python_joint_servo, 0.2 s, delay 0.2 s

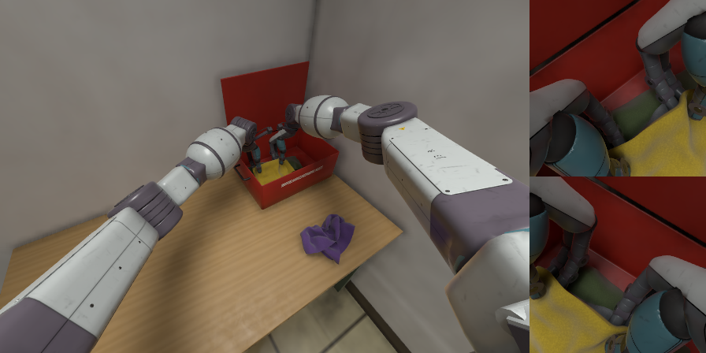R joints 88 24 -110 39 118 -55 -15, 858 -250 883, -40 0 -92, 83 42 -36, 10, tips 22 43 153, 29 74 154, 6 74 155. L joints 69 1 -62 48 45 -71 51, 823 -137 883, -34 -21 -92, -93 -7 36, 9, tips 22 -43 153, 30 -74 154, 6 -73 155. Torso joints 563. Base. Head -12 45. Camera 114 -17 1546, 69 -15 -71, -21 -98 0
right.servo_j([1.536, 0.423, -1.922, 0.672, 2.056, -0.958, -0.268])
right.gripper.move(0.010)
right.move_thumb(0.022, 0.043, 0.153)
right.move_index(0.029, 0.074, 0.154)
right.move_middle(0.006, 0.074, 0.155)
left.servo_j([1.202, 0.015, -1.079, 0.846, 0.784, -1.247, 0.894])
left.gripper.move(0.009)
left.move_thumb(0.022, -0.043, 0.153)
left.move_index(0.030, -0.074, 0.154)
left.move_middle(0.006, -0.073, 0.155)
torso.move(0.563)
base.move(0.000, 0.000, 0.000)
head.move(-0.211, 0.786)

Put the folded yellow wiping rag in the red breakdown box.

right.servo_j([1.548, 0.464, -1.912, 0.750, 2.034, -0.874, -0.250])
right.gripper.move(0.019)
right.move_thumb(0.022, 0.038, 0.153)
right.move_index(0.030, 0.078, 0.154)
right.move_middle(0.006, 0.081, 0.155)
left.servo_j([1.201, 0.036, -1.098, 0.899, 0.729, -1.226, 0.932])
left.gripper.move(0.018)
left.move_thumb(0.021, -0.038, 0.153)
left.move_index(0.030, -0.078, 0.154)
left.move_middle(0.006, -0.078, 0.154)
